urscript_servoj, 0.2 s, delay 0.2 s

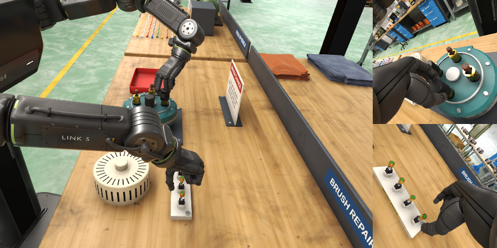R joints 97 38 -110 65 111 -42 -16, 675 -217 973, 0 0 -100, 81 58 0, 30, tips 13 10 105, 12 69 105, 5 37 62, -9 33 56, -18 33 50. L joints 109 27 -125 68 155 -76 -100, 542 121 1014, 0 0 -100, 52 85 0, 22, tips 15 -21 104, 20 -56 105, 5 -55 104, -8 -34 53, -18 -33 48. Torso joints 728. Base. Camera 731 -655 1435, -12 82 -56, 98 19 7
servoj([1.6863, 0.6644, -1.9184, 1.1374, 1.9380, -0.7272, -0.2758]) # right
rq_move(159) # right
set_thumb([0.013, 0.010, 0.105]) # right
set_index([0.012, 0.069, 0.105]) # right
set_middle([0.005, 0.037, 0.062]) # right
set_ring([-0.009, 0.033, 0.056]) # right
set_little([-0.018, 0.033, 0.050]) # right
servoj([1.8997, 0.4631, -2.1848, 1.1855, 2.7001, -1.3300, -1.7368]) # left
rq_move(184) # left
set_thumb([0.015, -0.021, 0.104]) # left
set_index([0.020, -0.056, 0.105]) # left
set_middle([0.005, -0.055, 0.104]) # left
set_ring([-0.008, -0.034, 0.053]) # left
set_little([-0.018, -0.033, 0.048]) # left
set_torso([0.728])
set_base([0.000, 0.000, 0.0000])

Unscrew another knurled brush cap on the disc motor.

servoj([1.6828, 0.6605, -1.9165, 1.1296, 1.9408, -0.7284, -0.2805]) # right
rq_move(158) # right
set_thumb([0.012, 0.010, 0.105]) # right
set_index([0.012, 0.070, 0.105]) # right
set_little([-0.018, 0.033, 0.049]) # right
servoj([2.0615, 0.7088, -2.2448, 1.7026, 2.2268, -0.6151, -0.5152]) # left
rq_move(231) # left
set_thumb([0.013, -0.035, 0.100]) # left
set_index([0.019, -0.050, 0.103]) # left
set_middle([0.005, -0.049, 0.102]) # left
set_ring([-0.008, -0.034, 0.050]) # left
set_little([-0.017, -0.033, 0.045]) # left
set_base([0.000, 0.000, -0.0004])
